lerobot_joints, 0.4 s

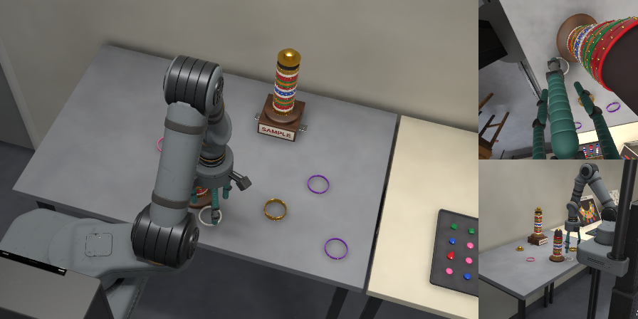R joints 69 -68 31 136 -4 16 -123, 378 -148 72, -2 0 -100, 88 47 -1, 76. Torso joints 782. Base. Camera -396 -417 1388, 57 15 -81, 29 -96 3
{"j1.pos": 68.6, "j2.pos": -68.2, "j3.pos": 31.0, "j4.pos": 136.1, "j5.pos": -4.0, "j6.pos": 15.9, "j7.pos": -122.5, "grip.pos": 59, "t1.pos": 782.1, "forward.pos": 0.0, "left.pos": 0.0, "turn_left.pos": 0.0}

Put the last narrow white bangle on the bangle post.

{"j1.pos": 69.2, "j2.pos": -69.0, "j3.pos": 34.2, "j4.pos": 136.3, "j5.pos": -2.8, "j6.pos": 11.3, "j7.pos": -121.0, "grip.pos": 59, "t1.pos": 782.2, "forward.pos": 0.0, "left.pos": -0.1, "turn_left.pos": 0.0}
